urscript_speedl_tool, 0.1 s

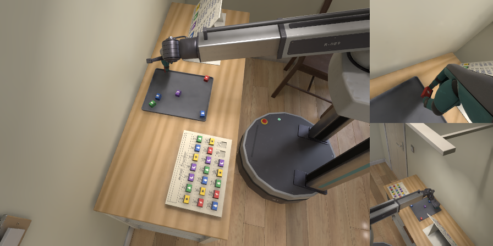R -76 793 744, 0 100 0, -18 0 98, 5, tips 15 28 122, 15 64 122, 7 33 77, -8 29 70, -16 30 61. Base. Camera 855, 1 87 49, 100 -1 0

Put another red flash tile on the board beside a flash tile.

speedl(in_tool([-0.029, -0.102, -0.030, 0.08, 0.01, -0.67]), a=5)
rq_move(255)
set_thumb([0.000, 0.009, -0.010])
set_index([0.000, 0.000, 0.000])
set_middle([0.000, -0.004, -0.013])
set_ring([0.001, -0.006, -0.021])
set_little([0.000, 0.000, 0.000])
set_base([0.000, 0.000, 0.00])
